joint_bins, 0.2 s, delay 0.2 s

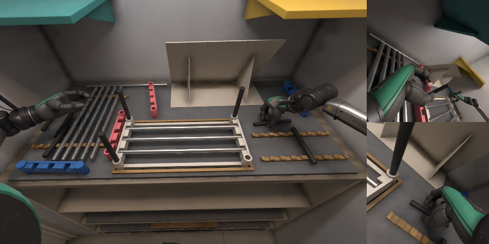R joints 67 42 -74 80 -120 49 -161, 617 -178 34, 0 0 -100, 93 36 0, 27, tips 15 26 124, 24 68 125, 6 68 125, -10 41 66, -22 39 59. L joints -5 46 27 74 132 -73 4, 438 452 155, 18 -98 0, -98 -18 8, 27, tips 15 -26 125, 24 -68 125, 6 -68 126, -10 -40 66, -21 -39 59. Torso joints 306. Base. Head 14 43. Camera 108 21 502, 66 18 -73, 25 -97 -2

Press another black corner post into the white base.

128 128 128 128 128 128 128 65 128 130 128 128 126 128 128 126 128 128 128 128 128 128 128 128 128 128 128 128 128 128 72 128 128 128 128 128 128 128 128 128 128 128 128 128 128 128 128 128 128 128 128 128
